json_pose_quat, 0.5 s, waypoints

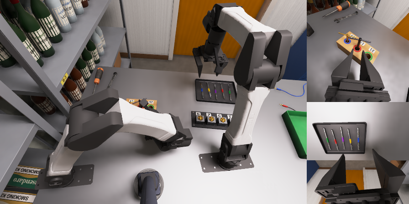R 399 -297 127, 3 -3 -100, 1 100 -3, 75. L 276 1 79, 82 32 -48, 36 -93 0, 24. Camera -88 -7 635, 58 -5 -81, -9 -100 0
{"right": {"position": [0.399, -0.297, 0.127], "rotation": [0.014, 0.005, 1.000, -0.015], "gripper": 0.075}, "left": {"position": [0.276, 0.001, 0.079], "rotation": [0.093, -0.844, -0.158, -0.504], "gripper": 0.024}}

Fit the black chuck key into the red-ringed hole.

{"right": {"position": [0.399, -0.296, 0.127]}, "left": {"position": [0.275, 0.001, 0.155], "rotation": [-0.013, -0.839, -0.221, -0.496], "gripper": 0.060}}
